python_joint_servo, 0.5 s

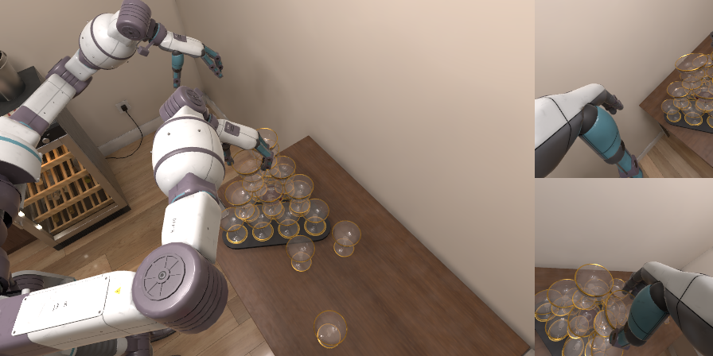R joints 124 16 -96 104 -113 99 -71, 688 102 343, 1 -1 -100, 92 -40 1, 79, tips 21 8 153, 30 107 155, 5 107 155. L joints 62 71 -13 118 70 -91 31, 620 445 405, 0 0 -100, -100 0 0, 119, tips 21 13 152, 30 -130 154, 6 -130 154. Torso joints 494. Camera 644 -530 1123, 8 58 -81, 95 -29 -11
right.servo_j([2.169, 0.277, -1.667, 1.814, -1.977, 1.720, -1.239])
right.gripper.move(0.079)
right.move_thumb(0.021, 0.008, 0.153)
right.move_index(0.030, 0.107, 0.155)
right.move_middle(0.005, 0.107, 0.155)
left.servo_j([1.079, 1.246, -0.225, 2.062, 1.214, -1.592, 0.534])
left.gripper.move(0.119)
left.move_thumb(0.021, 0.013, 0.152)
left.move_index(0.030, -0.130, 0.154)
left.move_middle(0.006, -0.130, 0.154)
torso.move(0.494)

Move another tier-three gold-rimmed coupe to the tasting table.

right.servo_j([2.199, 0.538, -1.638, 2.085, -1.995, 1.603, -1.451])
right.gripper.move(0.064)
right.move_thumb(0.022, 0.020, 0.153)
right.move_index(0.030, 0.099, 0.155)
right.move_middle(0.006, 0.102, 0.154)
left.servo_j([1.077, 1.247, -0.224, 2.061, 1.214, -1.591, 0.533])
